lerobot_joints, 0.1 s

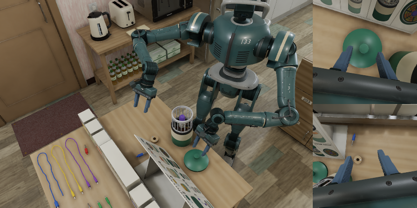R joints 80 58 -78 107 -117 79 56, 539 -280 1043, 46 -5 -88, -10 -99 0, 56. L joints 56 25 -74 94 -139 74 46, 526 44 895, 42 -16 -90, -35 -94 0, 53. Torso joints 458. Base. Camera 1155 267 1944, -55 -40 -73, -53 84 -6
{"right_j1.pos": 79.7, "right_j2.pos": 57.8, "right_j3.pos": -78.0, "right_j4.pos": 107.1, "right_j5.pos": -117.1, "right_j6.pos": 78.6, "right_j7.pos": 55.6, "right_grip.pos": 51, "left_j1.pos": 56.2, "left_j2.pos": 24.6, "left_j3.pos": -73.6, "left_j4.pos": 94.1, "left_j5.pos": -138.9, "left_j6.pos": 73.8, "left_j7.pos": 45.8, "left_grip.pos": 48, "t1.pos": 458.1, "forward.pos": 0.0, "left.pos": 0.0, "turn_left.pos": 0.0}

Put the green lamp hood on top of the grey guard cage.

{"right_j1.pos": 79.3, "right_j2.pos": 58.4, "right_j3.pos": -77.8, "right_j4.pos": 105.8, "right_j5.pos": -117.4, "right_j6.pos": 77.9, "right_j7.pos": 55.2, "right_grip.pos": 51, "left_j1.pos": 56.1, "left_j2.pos": 24.7, "left_j3.pos": -73.5, "left_j4.pos": 94.2, "left_j5.pos": -138.9, "left_j6.pos": 73.8, "left_j7.pos": 45.8, "left_grip.pos": 48, "t1.pos": 458.1, "forward.pos": 0.0, "left.pos": 0.0, "turn_left.pos": 0.0}
